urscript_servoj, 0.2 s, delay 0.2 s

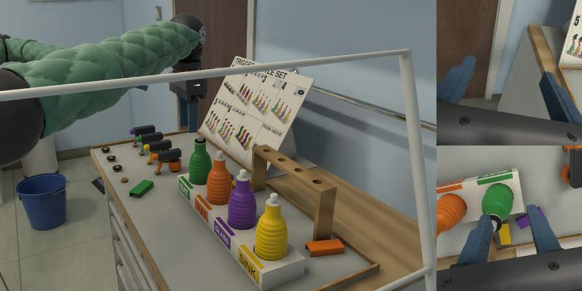R joints 102 34 -91 98 -79 94 -136, 788 -75 188, 0 0 -100, -35 94 0, 42. L joints 91 95 -94 137 27 -52 -107, 649 503 152, 91 11 -41, 12 -99 0, 78. Torso joints 570. Base. Camera 751 -970 498, 11 92 -38, 99 -12 0
servoj([1.7843, 0.5849, -1.5907, 1.7044, -1.3867, 1.6439, -2.3719]) # right
rq_move(157) # right
servoj([1.5882, 1.6634, -1.6344, 2.3970, 0.4676, -0.9097, -1.8727]) # left
rq_move(74) # left
set_torso([0.570])
set_base([0.000, 0.000, 0.0000])

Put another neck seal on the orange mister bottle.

servoj([1.7659, 0.5531, -1.6051, 1.8742, -1.3954, 1.5871, -2.1774]) # right
servoj([1.5882, 1.6614, -1.6344, 2.3962, 0.4680, -0.9111, -1.8729]) # left
set_base([0.000, 0.000, -0.0002])
